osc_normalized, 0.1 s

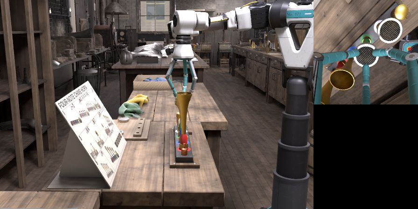R 523 -258 206, 2 0 -100, -85 53 -1, 31, tips 0 -22 199, 19 11 198, -19 11 198. Base. Camera 1578 601 471, -71 -67 -22, -69 73 -1

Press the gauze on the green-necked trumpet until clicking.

[0.000, 0.000, 0.000, 0.000, 0.000, 0.000, 0.82, 0.000, 0.031, -0.012, -0.031, -0.025, -0.012, 0.038, -0.019, -0.012, 0.000, 0.000, 0.000]
